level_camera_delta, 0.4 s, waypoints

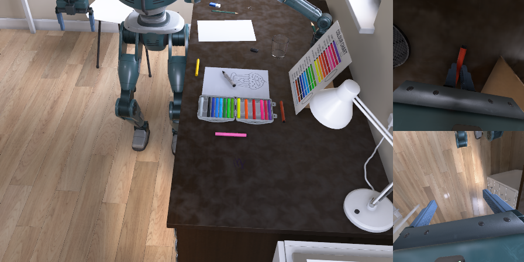R -464 873 1485, -1 100 1, 100 1 -6, 110. L 581 1170 1665, 1 99 -17, -6 -17 -98, 11. Base. Camera 1937, 0 70 72, 100 -1 0

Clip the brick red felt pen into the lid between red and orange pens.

L482454537499487503496
